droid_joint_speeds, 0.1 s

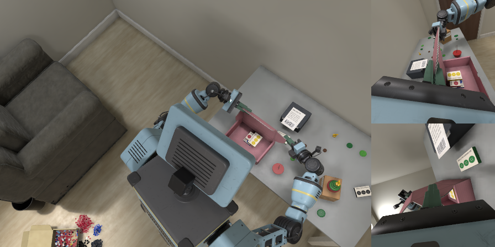R joints 54 20 -39 67 100 -59 -163, 574 -47 152, 17 91 -38, -6 -37 -93, 0. L joints 35 29 -12 97 -87 68 -89, 513 162 236, 31 -90 -30, -85 -11 -52, 3. Torso joints 500. Base. Camera 53 -243 1689, 12 36 -92, 76 -63 -15

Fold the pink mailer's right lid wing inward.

[-0.35, 0.30, 0.01, 0.78, -0.15, 0.19, 0.42, 1.00, -0.01, 0.00, 0.00, 0.02, -0.01, 0.00, 0.01, 1.00, 0.000, 0.000, 0.000, 0.00]
